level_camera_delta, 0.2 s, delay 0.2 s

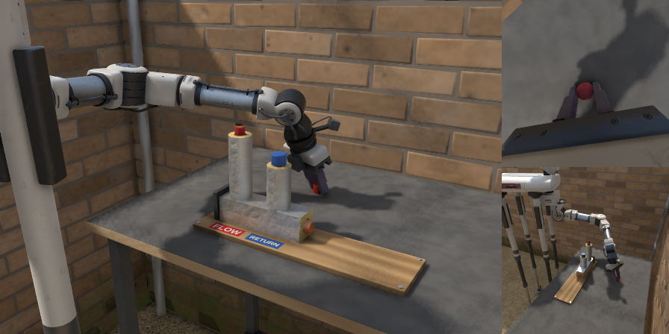R 156 466 1114, 34 92 20, 52 0 -86, 29. Base. Camera 483, -1 35 94, 100 2 0

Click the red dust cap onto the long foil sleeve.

R499492500500500500471 B500500500
